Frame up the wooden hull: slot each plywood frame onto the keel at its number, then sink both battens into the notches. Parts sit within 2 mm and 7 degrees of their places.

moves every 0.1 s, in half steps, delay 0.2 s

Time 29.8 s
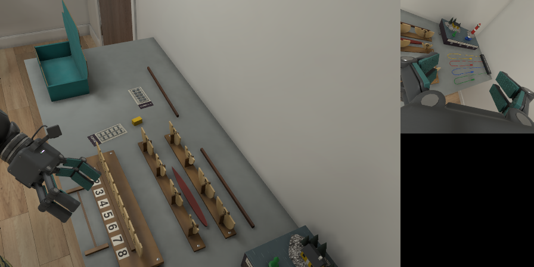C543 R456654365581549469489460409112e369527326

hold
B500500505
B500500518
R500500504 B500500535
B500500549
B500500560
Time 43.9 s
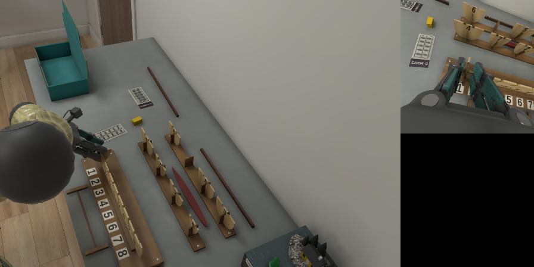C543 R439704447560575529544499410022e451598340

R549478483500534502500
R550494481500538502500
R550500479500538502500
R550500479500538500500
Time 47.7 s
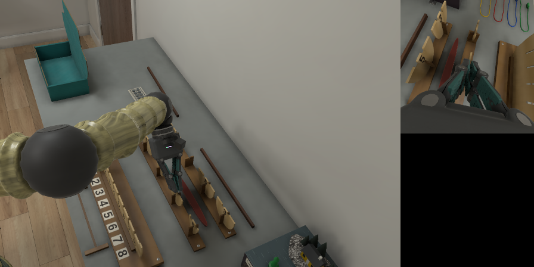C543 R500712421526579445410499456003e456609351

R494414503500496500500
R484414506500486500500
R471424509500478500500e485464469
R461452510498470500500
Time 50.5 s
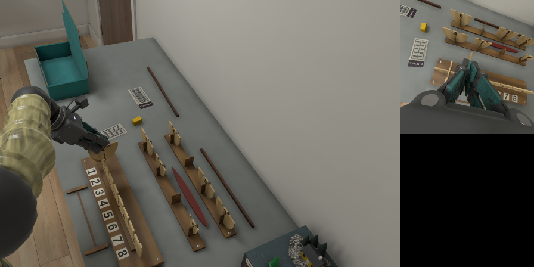C543 R444691437554580526544499410003e445596317

hold
hold
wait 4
R500512500
R500526500
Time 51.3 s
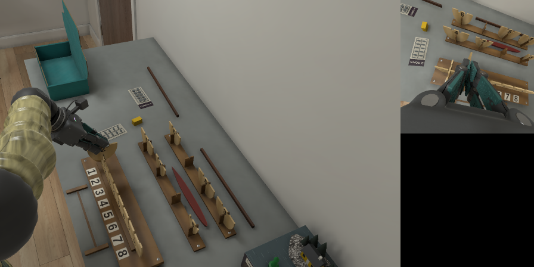C543 R444691437554580526544500410003e445597317

R500536500
R500542500
R498544500
R498544500
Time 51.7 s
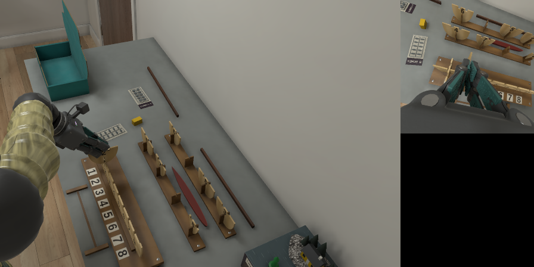C543 R444696437554580526544499410003e447599318

R500536500
R498528500500500500516
R498514500
hold
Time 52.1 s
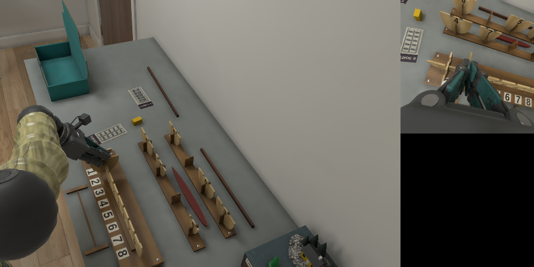C543 R444705437554580526544500410003e449603322

R500500500
hold
hold
R498482502
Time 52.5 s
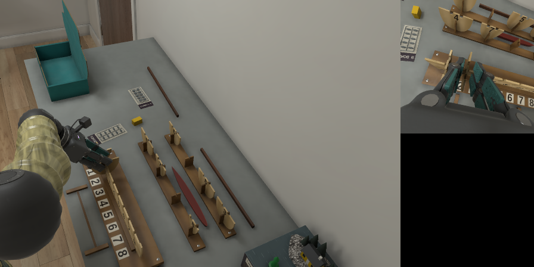C543 R444707437554580526544500410022e450604323

R502462500500502500500
R523456492500512498500e490486481
R547458485500524498500
R564476480500532498500
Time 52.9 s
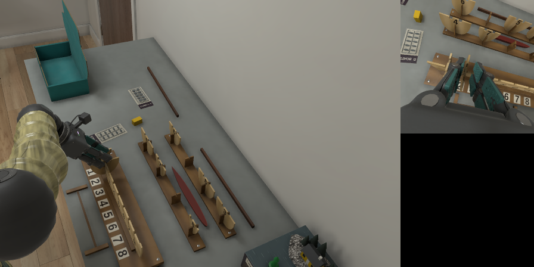C543 R445702437554580525543500410022e449602321

R572492477500534498500
R572500475498536498500
R572500475498536496500
R572500477500536496500
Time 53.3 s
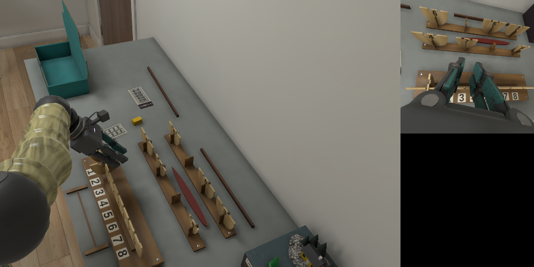C543 R460698432560580511520499402022e448601319

R570500477500536498500
R570500477500536498500
R570500477498536496500
R572500475498536496500
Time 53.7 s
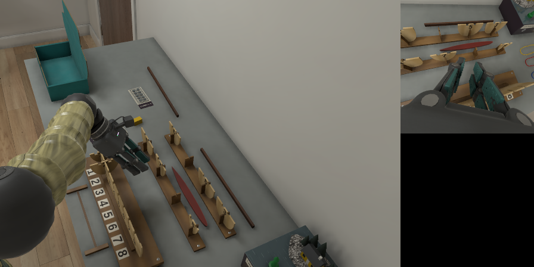C543 R476698427561579494492498400022e448601321

R572498475500536496500
R570498475500536496500
R570500477500534496500
R570500477500534498500
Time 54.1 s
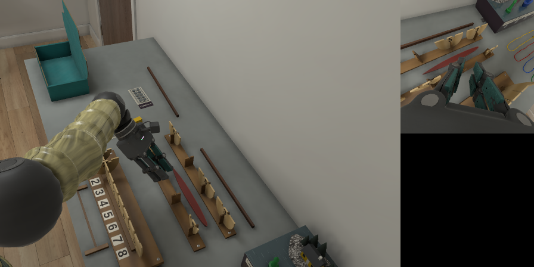C543 R492698421559577477465498406022e450602326

R570500477500536498500
R570498477498536496500
R570500477498536496500e511516533
R570498477500534496500e511520531
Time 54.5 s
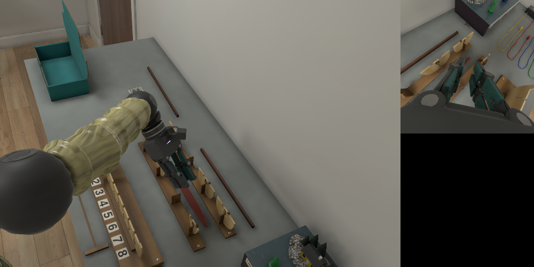C543 R508698416551576461441498419022e452603331

R568500475500534496500
R566502477500534498500
R564506480500532498500
R555516483500528496500
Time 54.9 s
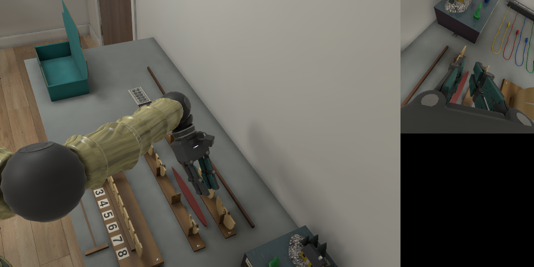C543 R523699410540575448421499438022e454607339

R543530486498522496500
R525544492498512498500
R510550497500504498500
R500542500
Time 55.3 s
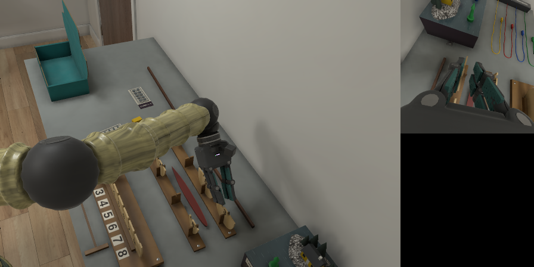C543 R535704407530574440411500455022e457613348

R500528500
R498514502
hold
R498498500
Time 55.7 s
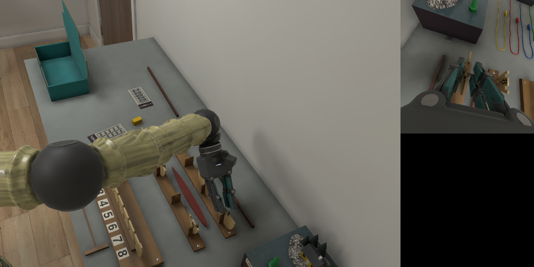C543 R536712406530574440410500456022e458617351

hold
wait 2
R500496500
R500496500500500500478
hold
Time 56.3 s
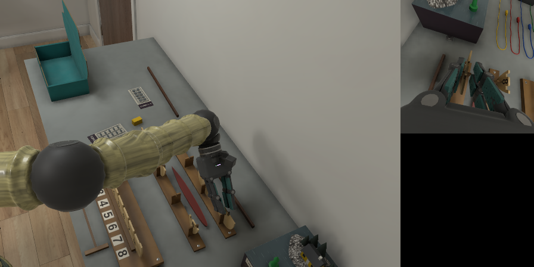C543 R535713407530574440410500455022e458618351

hold
hold
hold
hold
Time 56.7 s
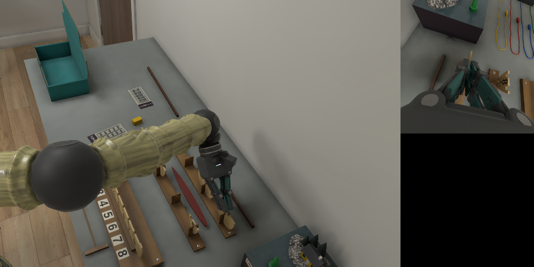C543 R536712406530574440410500455003e458617351

R498480502
R498458502
R498434500
R494420501
R482412504500492502500
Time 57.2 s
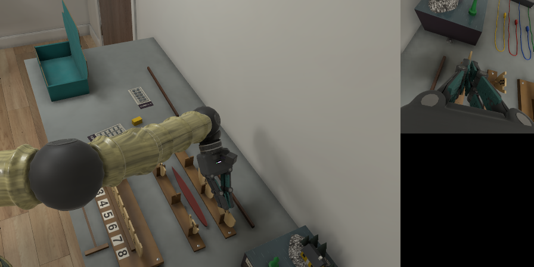C543 R536708407530574440410500455003e457615350

R467418509498484502500
R451444513498476500500
R437474516500468500500
R431492515500464500500e489488445
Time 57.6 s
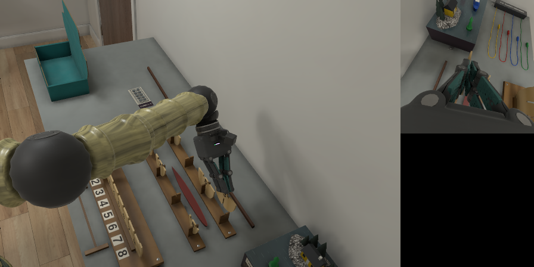C543 R532690407533574442414500450003e454606344

R431498515500464500500e489492449
R431502517500464502500
R429500519500464502500
R429500517500466502500
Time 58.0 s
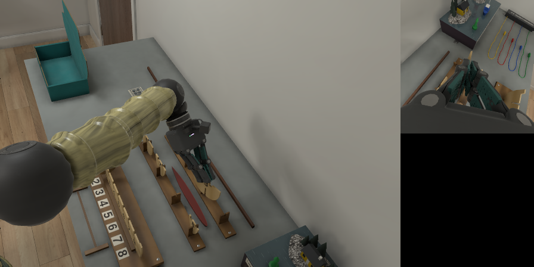C543 R518687411548574453430500429003e451601332

R431500517500466502500
R431500517498464500500
R431500519500464500500
R429500519500464502500
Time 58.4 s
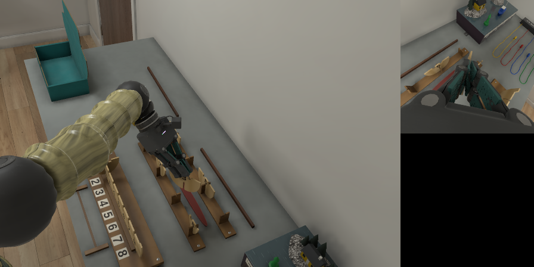C543 R502687414558575468452500412003e448599323

R431500519500464502500
R431500517500464500500
R431500517500464500500
R429498517500464502500
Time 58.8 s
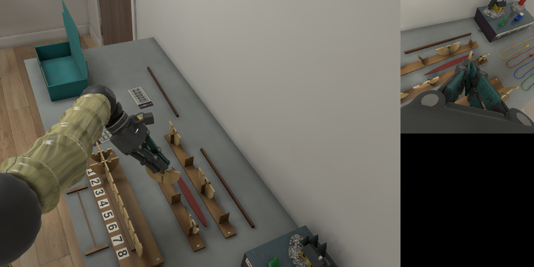C543 R487687418565575485478499402003e446599316

R429500517500464502500
R429502519500464500500
R431500519500464500500
R433500517500464502500
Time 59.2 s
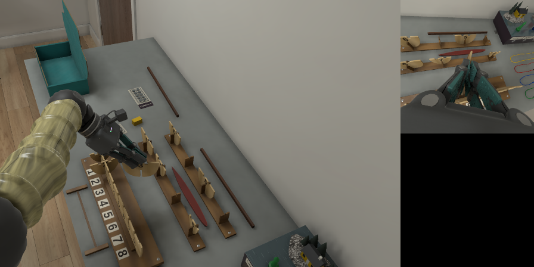C543 R471687422566575503506499400003e443599309

R435500514500466502500
R445504513500472500500e496514482
R457508512500478500500
R471514509500484500500
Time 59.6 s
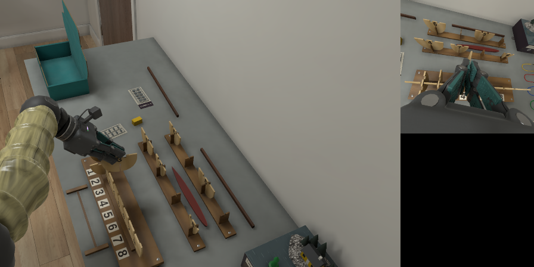C543 R456687426563575521532499405003e441601303

R482516506500490500500
R492512501
hold
hold
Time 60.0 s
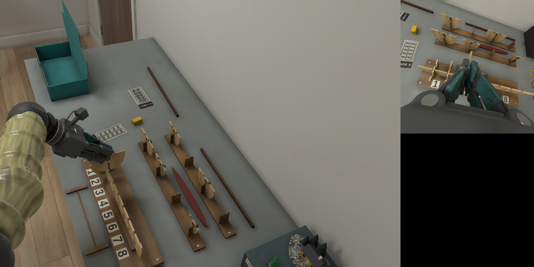C543 R449690427560575529544499410003e442603302

hold
hold
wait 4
R498508502
R498520502
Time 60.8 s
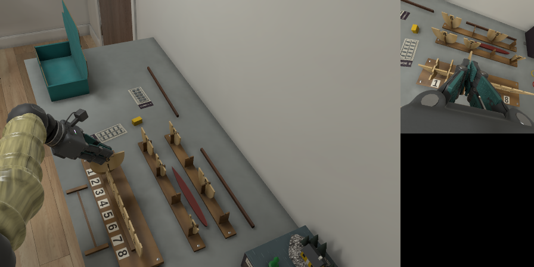C543 R449690427560575529544499410003e442604302

R500530500
R500534500
R498536500
R498538500
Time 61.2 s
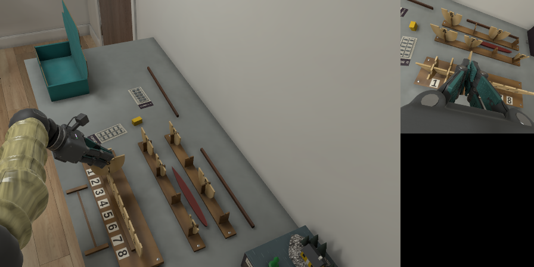C543 R449695427560575529544499410003e443605303

R500538500
R500536500
R498530500
R498520500500500500516
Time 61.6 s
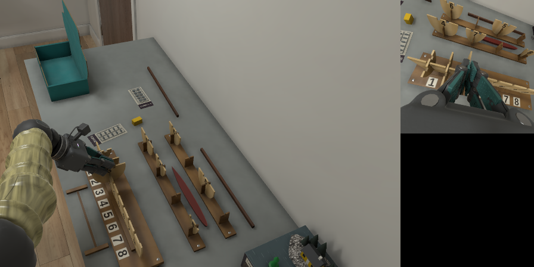C543 R449703427560575529544500410003e445608306

R500510500
hold
R500500502
hold
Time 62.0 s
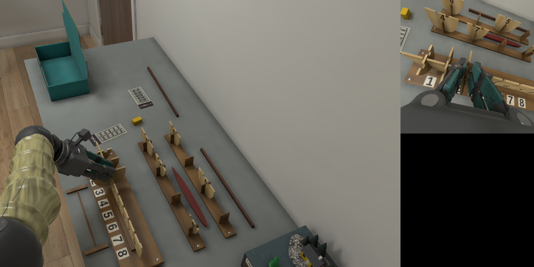C543 R449707427560575529544500410023e447610308

hold
hold
R500478500
R500460502500502500500
R505454514500514500500
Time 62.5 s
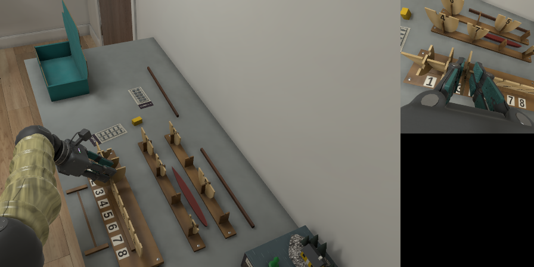C543 R449707427560575529544500410022e447610308

R513462529500526502500
R520480540500534502500
R520494542500538502500
R520498540500538502500
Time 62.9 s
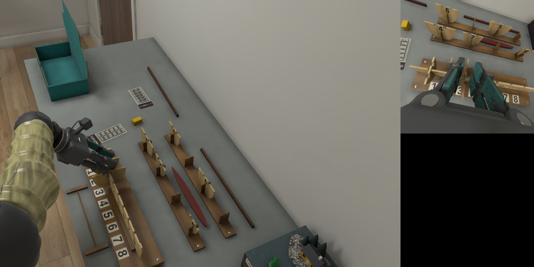C543 R451699430562575523535500406022e447604313

R520500538500538502500
R520500538500538500500
R518500540500538500500
R520500540502536502500
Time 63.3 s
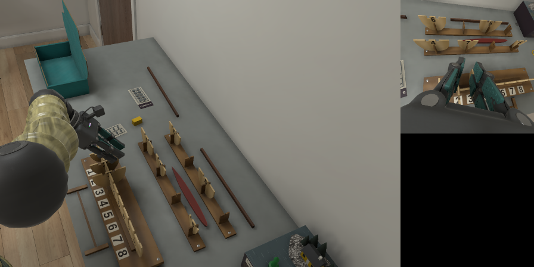C543 R456698439565576505507501400022e451599334

R520502538502536502500
R520500538500538502500
R518500540500538502500
R520500540500538500500e503514568
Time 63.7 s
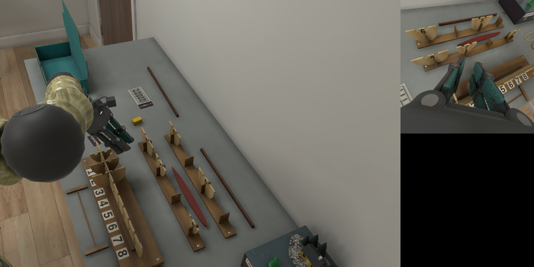C543 R460698447563577487478501402022e452599352

R520500538500536500500
R520500538502536502500
R518500538502538502500
R518500538500538502500
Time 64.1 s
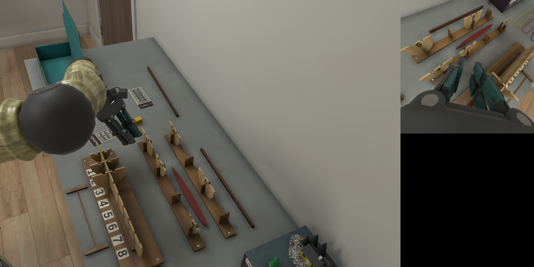C543 R465698456556577469451501413022e453601368

R520502538500536502500
R520502540502536500500
R518504538500536500500e490512561
R516512537500534500500e484502564
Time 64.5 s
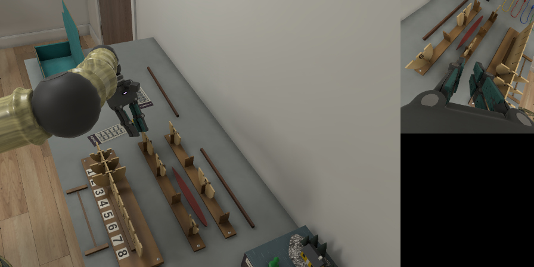C543 R469699465543578455428500431022e452605381

R515524533502530500500e487510555
R510542521502518500500
R505554508500508500500
R502546502
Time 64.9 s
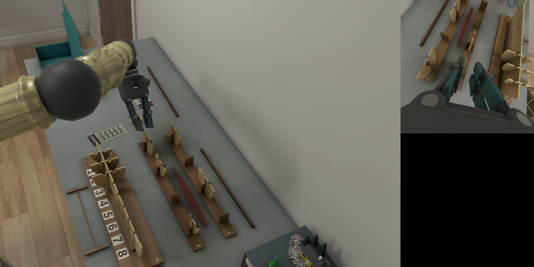C543 R473702473529579446412500452022e450608394

R500532500
R498514500
hold
R500500500
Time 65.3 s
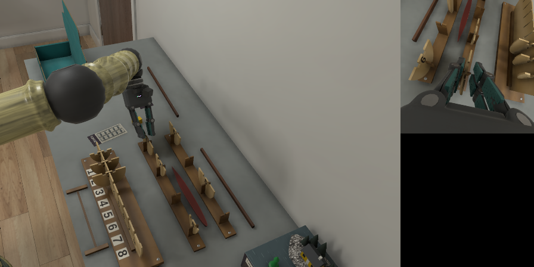C543 R474712474527578444410500456022e450613398

hold
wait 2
R502500500500500500478
hold
hold
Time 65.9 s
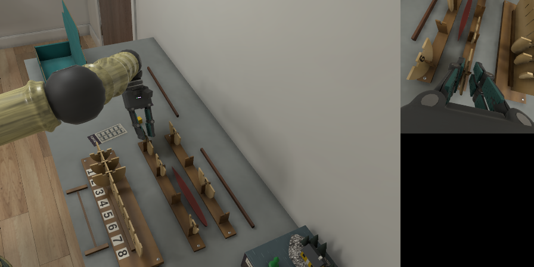C543 R474712474528579445410500455022e450614398

hold
hold
hold
R498480500
R498460500
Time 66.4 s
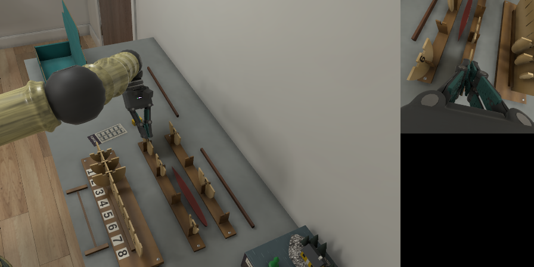C543 R474712474527579445410500456003e450614398

R498436500
R498420498e485442489
R497412492500494502500e478422484
R492416483500484502500
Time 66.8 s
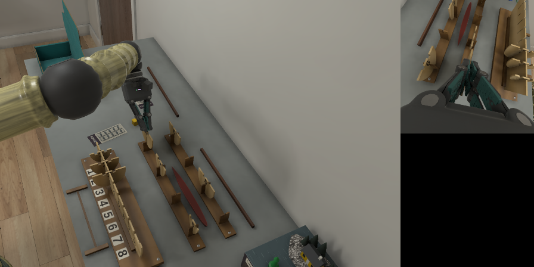C543 R474702474528579445411500455003e449609396

R489440469500476500500
R486472457500468500500
R486492455498466500500
R486498457498466500500
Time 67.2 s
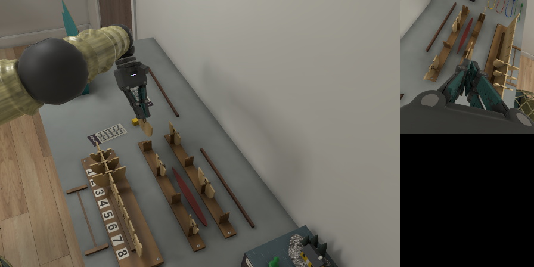C543 R472687469535579450418500443003e446594389

R486498457500464500500
R484500455500464500500
R484500455500466500500
R486500455500466502500
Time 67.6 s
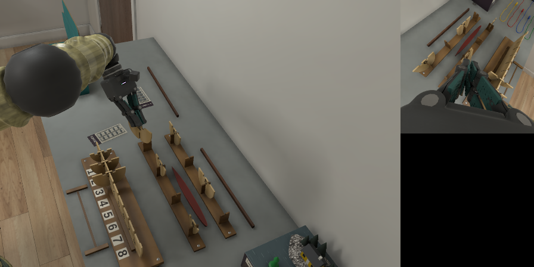C543 R469687459548579461437500423003e447589375

R484498455500464502500
R484498455500464500500
R484500455498466500500
R486500457498466500500
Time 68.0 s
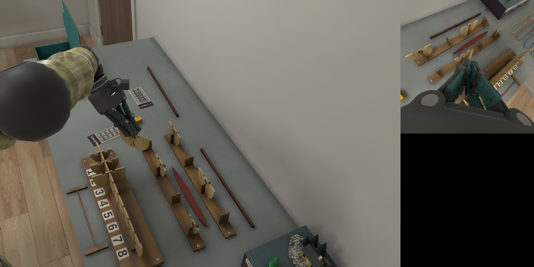C543 R465687449556579476460500408003e447586359

R484500457500464500500
R484498455500464500500e495516406
R484500455500466500500
R486500455500466500500
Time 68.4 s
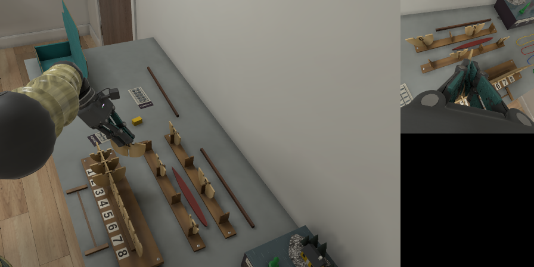C543 R462687439560579491487499401003e446586341

R484500455498464502500
R482498456500464502500
R484500455500464500500
R484500457500466500500
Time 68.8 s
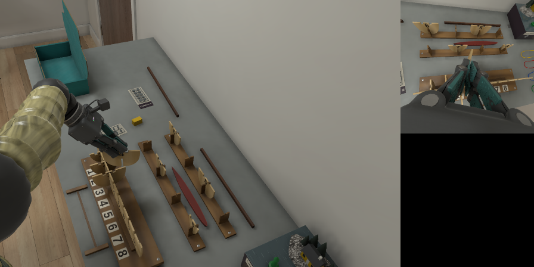C543 R458687429560580508514499401003e444591319

R486504461500470500500
R487508469500474500500
R492514481500482500500
R495516490500490500500
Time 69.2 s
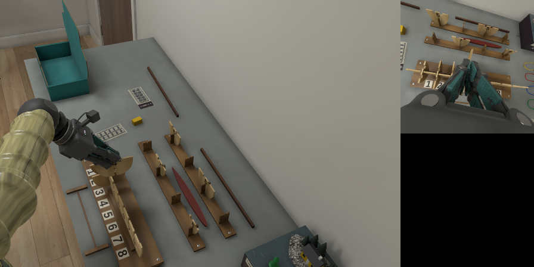C543 R455687420556580523538500408003e438601296

R498510496
hold
hold
hold
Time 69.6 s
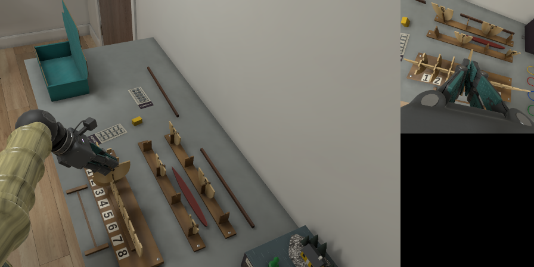C543 R454690418554580527544500410003e435606289

hold
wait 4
R498510500
R498520500
R500528500500498500500
